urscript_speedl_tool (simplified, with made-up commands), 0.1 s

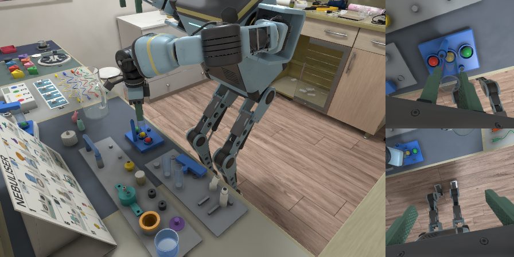R -220 179 969, 0 100 0, -63 0 78, 110. L -188 495 749, 1 100 -1, -17 1 99, 28. Base. Camera 613, 0 60 80, 100 0 0

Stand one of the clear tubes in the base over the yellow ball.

right: speedl(in_tool([0.000, 0.000, 0.000, 0.00, 0.00, 0.00]), a=5)
right: rq_move(0)
left: speedl(in_tool([0.002, -0.005, 0.033, 0.09, 0.00, 0.00]), a=5)
left: rq_move(196)
set_base([0.000, 0.000, 0.00])
